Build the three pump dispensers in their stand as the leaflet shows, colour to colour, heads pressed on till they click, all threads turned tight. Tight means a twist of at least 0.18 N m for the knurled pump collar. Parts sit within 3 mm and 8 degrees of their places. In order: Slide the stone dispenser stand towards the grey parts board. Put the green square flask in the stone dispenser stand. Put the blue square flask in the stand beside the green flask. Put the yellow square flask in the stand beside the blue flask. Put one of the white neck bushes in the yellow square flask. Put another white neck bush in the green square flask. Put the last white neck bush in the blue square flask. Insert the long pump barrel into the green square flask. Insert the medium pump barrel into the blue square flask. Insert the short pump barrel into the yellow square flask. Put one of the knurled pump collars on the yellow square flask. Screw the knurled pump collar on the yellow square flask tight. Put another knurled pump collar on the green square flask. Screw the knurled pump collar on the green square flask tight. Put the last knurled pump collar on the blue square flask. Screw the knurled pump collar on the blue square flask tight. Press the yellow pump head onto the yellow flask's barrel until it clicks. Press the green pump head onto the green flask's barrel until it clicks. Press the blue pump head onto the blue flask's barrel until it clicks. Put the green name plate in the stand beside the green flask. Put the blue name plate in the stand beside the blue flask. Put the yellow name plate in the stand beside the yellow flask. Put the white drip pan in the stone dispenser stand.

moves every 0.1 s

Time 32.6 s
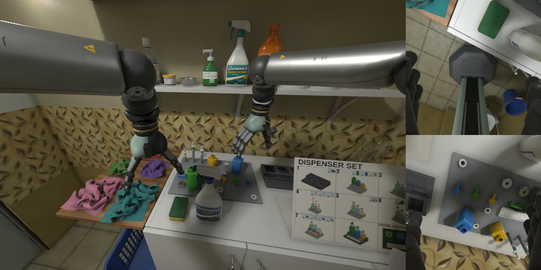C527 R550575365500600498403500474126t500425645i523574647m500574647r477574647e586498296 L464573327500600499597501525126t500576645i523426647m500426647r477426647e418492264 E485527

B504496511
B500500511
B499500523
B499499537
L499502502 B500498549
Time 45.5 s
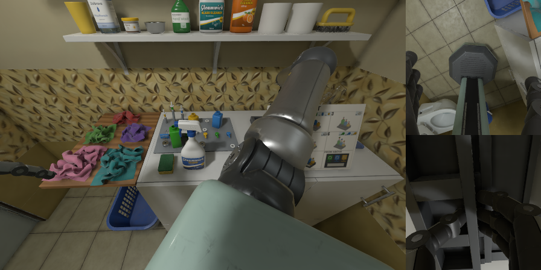C542 R609627417500600499498499400008t500485644i523513647m500510646r477513647e574527348 L402567275500600499550501587126t500576645i523426647m500426647r477426647e414486199 E439542

R495488501501506501500r500483493
R491489501501509500500
R490489500501511500500
R490490500501512500500
R490486501502512500500
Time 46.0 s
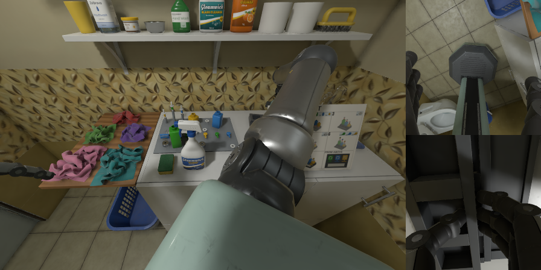C543 R604625418500600499480499402008t500485644i523513647m500510646r477513647e574526347 L402567275500600499550501587126t500576645i523426647m500426647r477426647e413486198 E439542

R490488501501512500500
R490491501501512500500
R489495500501511500500
R489494500501511500500
R489492500501512500500
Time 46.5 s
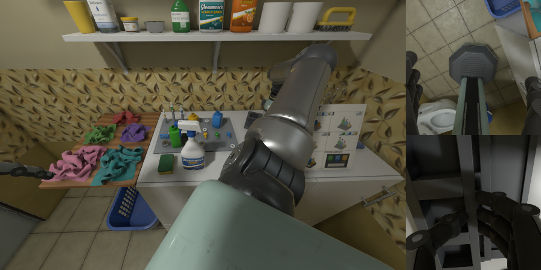C543 R598624419500600500459500409008t500485644i523510646m500510647r477510647e574526347 L402567275500600499550501587126t500576645i523426647m500426647r477426647e413486198 E439542

R489493500501511500500
R490493499501511500500
R491493499501511500500
R491493499500512500500
R491493498500512500500
